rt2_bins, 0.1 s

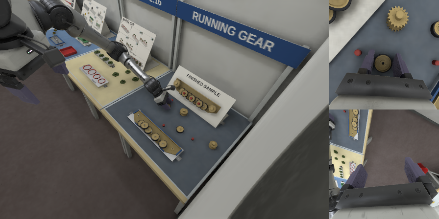R 496 38 537, 2 6 -100, 51 -86 -5, 94. L 438 559 24, 57 32 -76, 50 -87 0, 46. Base. Camera 894 21 799, -44 48 -76, 70 71 5

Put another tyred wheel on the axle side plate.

0 128 128 128 128 128 128 0 129 126 131 128 128 128 162 128 128 128
